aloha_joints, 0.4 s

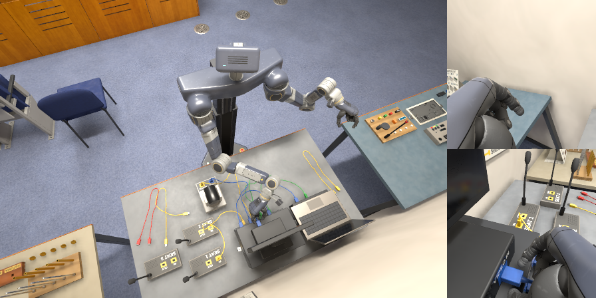R joints -10 49 -35 58 -24 -99 132, 645 -105 210, 56 -1 -83, 0 -100 2, 17, tips 13 26 123, 16 73 125, 7 43 68, -10 41 59, -22 40 54. L joints 74 59 -26 121 36 -105 40, 413 468 477, 47 2 -88, -60 -72 -34, 31, tips 15 -14 125, 15 -78 126, 6 -43 75, -10 -40 66, -21 -39 60. Torso joints 711. Base. Camera 731 -349 1477, -39 16 -90, 38 92 0
[1.297, 1.022, -0.454, 2.114, 0.634, -1.841, 0.706, 0.33, 0.015, -0.014, 0.125, 0.015, -0.078, 0.126, 0.006, -0.043, 0.075, -0.010, -0.040, 0.066, -0.021, -0.039, 0.060, -0.174, 0.851, -0.608, 1.020, -0.422, -1.729, 2.303, 0.18, 0.013, 0.026, 0.123, 0.016, 0.073, 0.125, 0.007, 0.043, 0.068, -0.010, 0.041, 0.059, -0.022, 0.040, 0.054, 0.711, 0.000, 0.000, 0.000]

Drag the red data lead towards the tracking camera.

[1.296, 1.023, -0.454, 2.116, 0.634, -1.844, 0.708, 0.18, 0.015, -0.025, 0.124, 0.015, -0.063, 0.125, 0.006, -0.044, 0.074, -0.010, -0.040, 0.065, -0.022, -0.039, 0.059, 0.078, 0.644, -0.640, 1.504, -0.389, -1.747, 1.932, 0.20, 0.015, 0.023, 0.124, 0.015, 0.071, 0.126, 0.007, 0.044, 0.074, -0.010, 0.040, 0.065, -0.021, 0.039, 0.058, 0.711, 0.000, 0.000, 0.000]
